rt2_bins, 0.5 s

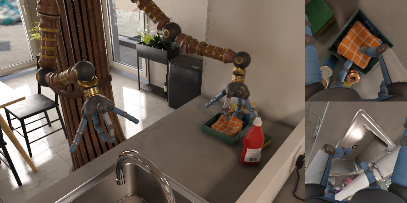R 558 -435 1060, 45 -12 -88, 85 -24 47, 47, tips 0 -34 179, 145 0 158, 0 33 179, -144 0 160. L 856 117 984, 4 -27 -96, -19 -95 25, 40, tips 0 30 179, 144 0 160, 0 -30 179, -146 0 158. Base. Camera 1223 -991 1686, -54 69 -48, 80 60 -3

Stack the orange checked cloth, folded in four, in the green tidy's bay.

0 128 128 128 128 128 128 193 128 128 128 128 128 128 128 128 128 128 128 128 128 129 138 128 128 128 202 128 128 128 128 128 128 128 128 128 128 128 128 128 128 128
